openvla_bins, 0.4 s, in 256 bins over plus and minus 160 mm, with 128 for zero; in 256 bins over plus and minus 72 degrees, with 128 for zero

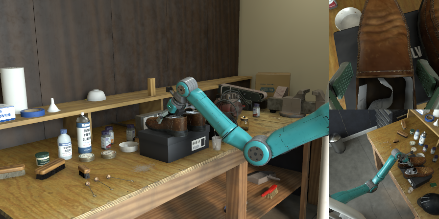R 16 52 1624, -34 64 69, 84 -12 53, 96. Camera 534, -2 -98 -19

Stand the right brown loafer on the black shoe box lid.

131 108 120 132 127 130 255
